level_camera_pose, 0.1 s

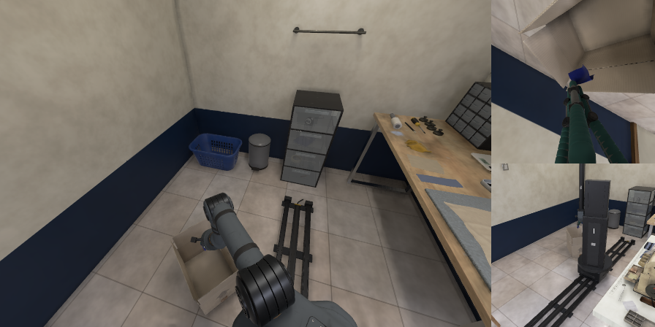R -241 995 511, -47 81 36, 63 59 -50, 3. Base. Camera 1471, 0 64 77, 100 0 0
R440749378453581536563559450003 B500500500

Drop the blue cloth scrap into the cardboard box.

R439762378455581537562559448000
